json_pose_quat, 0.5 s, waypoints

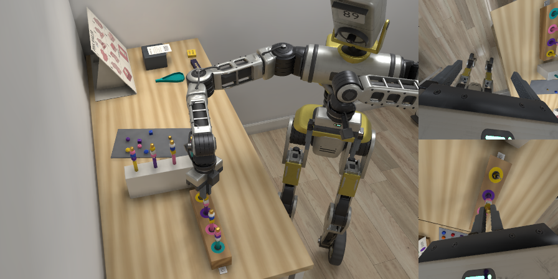R 501 -367 156, 0 0 -100, -90 44 0, 12. L 402 -32 340, 0 0 -100, 0 -100 0, 110. Base. Camera 1224 -125 1113, -69 -21 -69, -28 96 -2
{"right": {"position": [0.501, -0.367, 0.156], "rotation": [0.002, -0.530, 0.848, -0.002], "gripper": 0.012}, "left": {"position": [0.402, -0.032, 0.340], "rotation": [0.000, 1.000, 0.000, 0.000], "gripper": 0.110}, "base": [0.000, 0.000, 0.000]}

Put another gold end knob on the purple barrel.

{"right": {"position": [0.502, -0.367, 0.155], "rotation": [-0.002, 0.015, 1.000, 0.000], "gripper": 0.009}, "left": {"position": [0.402, -0.033, 0.340]}}
